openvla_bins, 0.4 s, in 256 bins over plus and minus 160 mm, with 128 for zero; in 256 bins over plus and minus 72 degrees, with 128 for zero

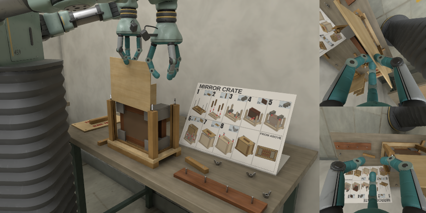R 21 -100 755, 1 96 26, -31 -25 92, 41, tips 0 -28 146, 25 14 146, -25 14 147. L -114 -171 917, -2 97 25, -68 17 -72, 1, tips 0 11 147, 6 -4 146, -5 -4 145. Base. Camera 1261, -1 -97 -26

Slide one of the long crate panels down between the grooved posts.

128 128 128 128 128 128 73 128 128 128 128 128 128 128 128 128 128 124 128 128 128 128 0 128 128 128 128 128 128 128 128 128 128 128 128
